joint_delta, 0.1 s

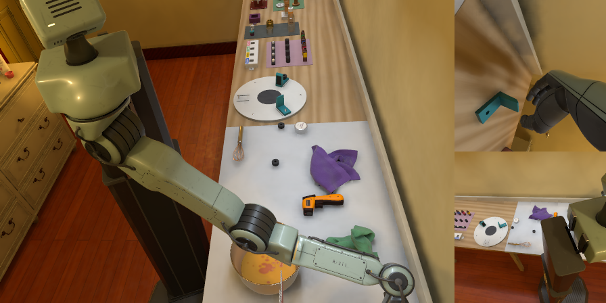R joints -52 48 39 -58 -73 10, 669 430 85, 36 -73 -57, 86 50 -11, 38, tips 19 28 148, 27 85 150, 5 85 150, -16 85 146. Torso joints 700. Base. Camera 786 167 1074, -71 9 -70, 26 96 -14

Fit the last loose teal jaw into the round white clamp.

R500498514503494491501t500500500r500500500 T474 B500500500
